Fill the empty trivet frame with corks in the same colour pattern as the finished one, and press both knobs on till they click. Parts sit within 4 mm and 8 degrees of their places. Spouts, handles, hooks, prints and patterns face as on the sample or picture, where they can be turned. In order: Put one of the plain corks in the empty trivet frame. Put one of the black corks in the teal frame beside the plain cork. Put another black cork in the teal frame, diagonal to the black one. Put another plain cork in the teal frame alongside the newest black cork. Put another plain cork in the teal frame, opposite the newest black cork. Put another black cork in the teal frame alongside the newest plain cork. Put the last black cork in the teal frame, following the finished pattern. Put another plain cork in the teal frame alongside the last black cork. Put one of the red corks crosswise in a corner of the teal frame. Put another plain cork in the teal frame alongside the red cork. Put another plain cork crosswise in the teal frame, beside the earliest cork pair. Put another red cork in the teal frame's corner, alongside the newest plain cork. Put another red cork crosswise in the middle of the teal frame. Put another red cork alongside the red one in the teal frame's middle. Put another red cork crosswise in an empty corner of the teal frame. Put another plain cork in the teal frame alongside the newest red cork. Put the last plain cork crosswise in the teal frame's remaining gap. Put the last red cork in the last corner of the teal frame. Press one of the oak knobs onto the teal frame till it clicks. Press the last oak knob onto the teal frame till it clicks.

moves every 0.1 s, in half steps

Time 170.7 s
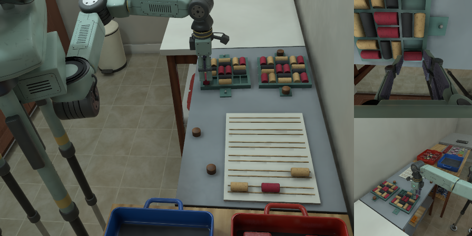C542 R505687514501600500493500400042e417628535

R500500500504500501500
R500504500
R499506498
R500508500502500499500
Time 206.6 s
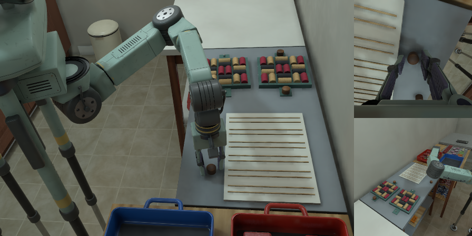C542 R502695411501600500400501491038e481632499

hold
R500500500500500500483
hold
hold
hold
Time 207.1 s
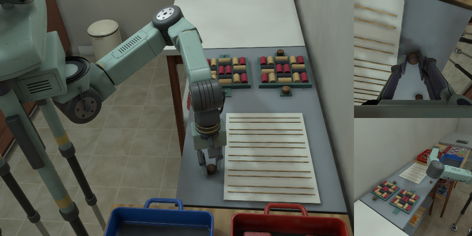C542 R502695411501600500400501491026e481632499

hold
hold
R500498500500500500494
R500484500
R501468502
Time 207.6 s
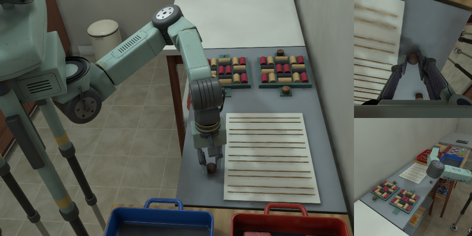C542 R502693411501600500400501491026e480632499

R503446512500502500500
R506432527500504500500
R514442561501504502500
R521464592501506502500
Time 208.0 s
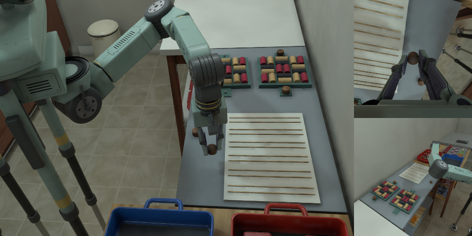C542 R504681418501600500400501493026e476628503

R524484610500506500500
R523496614502506499500
R523500614502506499500
R525500615502506499500
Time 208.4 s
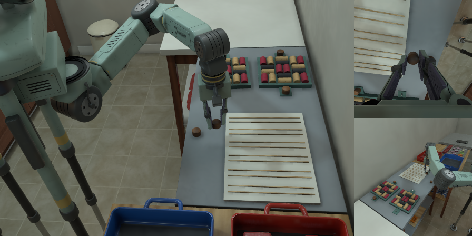C542 R509679444501600500400501498026e463632518

R526500617502506499500
R525500614501506502500e439506541
R525500614502506501500e439490533
R525500614502506499500e443494527
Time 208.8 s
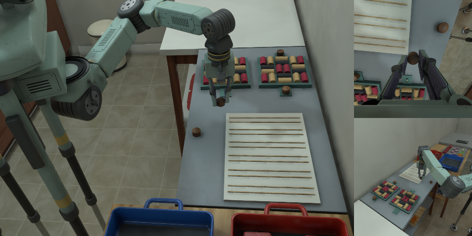C542 R515679468500600500400500503026e450634527

R525500614502506499500
R524502612500504500500
R521508600502504499500
R518516584502504499500e474502512
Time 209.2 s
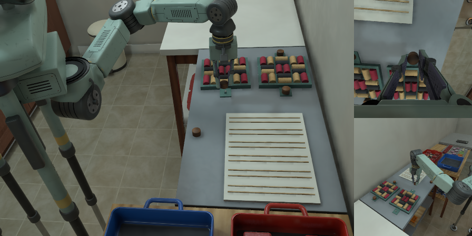C542 R519680489500600500400500506026e441637532

R514524556502504499500e480486504
R509528531e486488502
R502526514e491506505
R501518504e497506503
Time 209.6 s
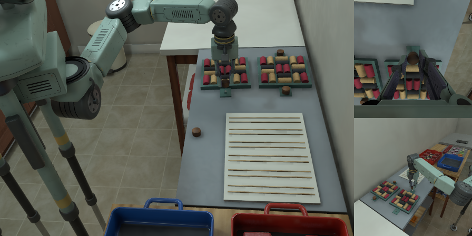C542 R521686497500600500400500508026e438636532

R499510498e501506502
R501504498e501506502
Re500502500
R500502500
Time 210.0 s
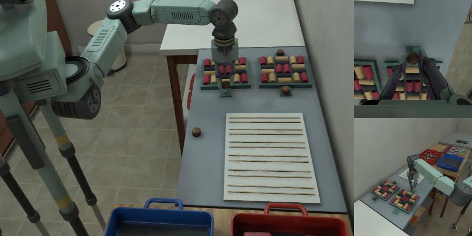C542 R521687497500600500400500508026e439637533

hold
hold
R500508500
R500518500500502500500
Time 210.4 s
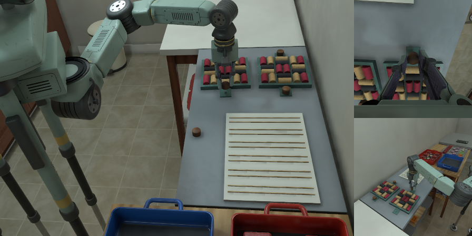C542 R521688497500600500400500508026e438637533

R500522500
R498520501
R498516501
R500514500
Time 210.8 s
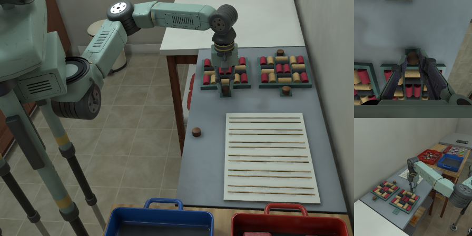C542 R521692497500600500400500508026e438639533

R500512500
R500510500500500500510
R500506500500500500508
hold
